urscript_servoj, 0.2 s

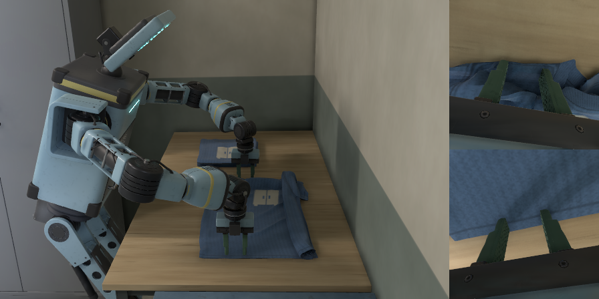R joints 97 53 -99 93 81 -71 -46, 494 -326 24, -1 1 -100, 100 -2 -1, 43. L joints 98 39 -100 86 82 -71 -47, 529 232 24, 0 -1 -100, 99 -11 0, 43. Torso joints 457. Base. Camera 529 -1630 831, -4 94 -34, 100 3 -3
servoj([1.6927, 0.9232, -1.7360, 1.6243, 1.4139, -1.2342, -0.8109]) # right
rq_move(154) # right
servoj([1.7110, 0.6728, -1.7430, 1.4978, 1.4289, -1.2465, -0.8220]) # left
rq_move(156) # left
set_torso([0.457])
set_base([0.000, 0.000, 0.0000])

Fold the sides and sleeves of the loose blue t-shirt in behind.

servoj([1.6871, 0.9207, -1.7366, 1.6197, 1.4110, -1.2291, -0.8116]) # right
servoj([1.7057, 0.6705, -1.7436, 1.4929, 1.4260, -1.2423, -0.8233]) # left
